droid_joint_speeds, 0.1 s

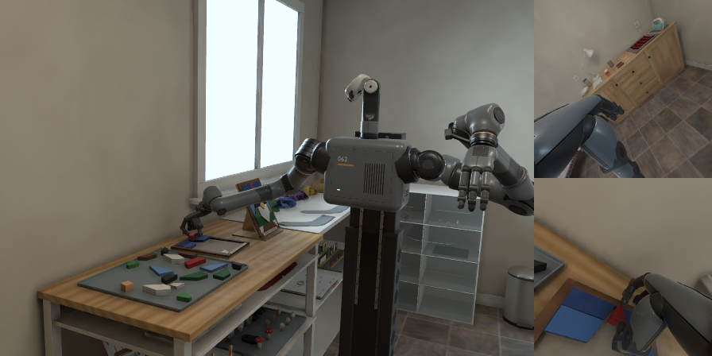R joints -48 36 36 101 20 -64 74, 105 -746 38, 1 0 -100, -13 -99 0, 14, tips 17 25 108, 26 67 109, 6 44 65, -13 41 58. L joints 12 73 23 129 74 -98 34, 479 371 397, 0 0 -100, -100 0 0, 96, tips 17 13 122, 29 -106 123, 6 -107 125, -18 -107 121. Torso joints 705. Base. Camera 1663 438 603, -87 -46 -15, -47 88 3

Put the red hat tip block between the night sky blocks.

[0.02, 0.00, -0.02, -0.04, -0.02, 0.03, 0.00, 1.00, 0.000, 0.000, 0.000, 0.000, 0.000, 0.000, 0.000, 0.000, 0.000, 0.000, 0.000, 0.000, 0.00, 0.00, 0.01, 0.00, 0.00, 0.00, 0.00, 0.00, 0.000, 0.000, 0.000, 0.000, 0.000, 0.000, 0.000, 0.000, 0.000, 0.000, 0.000, 0.000, 0.000, 0.000, 0.000, 0.00]
